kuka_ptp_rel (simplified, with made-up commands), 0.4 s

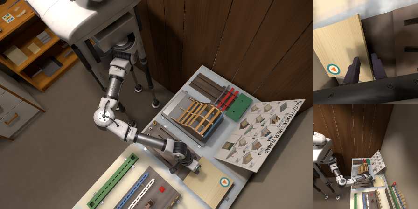R joints 59 92 -104 92 -104 51 -58, 870 -123 19, 46 6 -88, -88 -11 -47, 27. Torso joints 646. Base. Camera 871 -258 1106, -35 20 -91, 67 74 -9

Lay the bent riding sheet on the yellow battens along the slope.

PTP_REL {A1 -0.14, A2 -0.08, A3 -0.06, A4 -0.23, A5 0.06, A6 -0.03, A7 -0.11}
GRIP(0.0)
